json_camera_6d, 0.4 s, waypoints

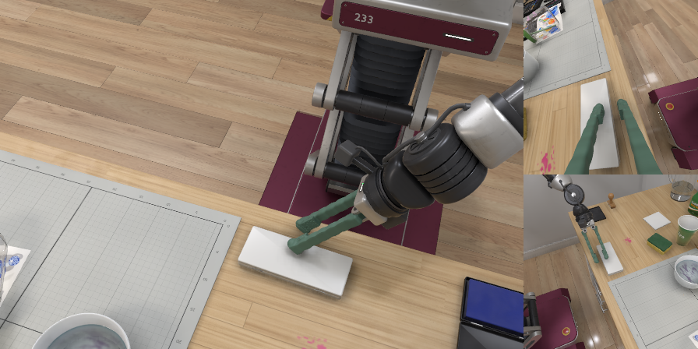R 64 92 808, -60 41 69, 34 -65 68, 26. Camera 729, 0 -61 -79
{"arm": {"position": [0.064, 0.092, 0.808], "rotation": [-0.726, -0.640, -0.251, 0.341, -0.652, 0.678], "gripper": 0.026}}

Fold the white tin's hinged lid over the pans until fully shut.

{"arm": {"position": [0.067, 0.070, 0.788], "rotation": [-0.727, -0.639, -0.251, 0.342, -0.654, 0.675], "gripper": 0.052}}
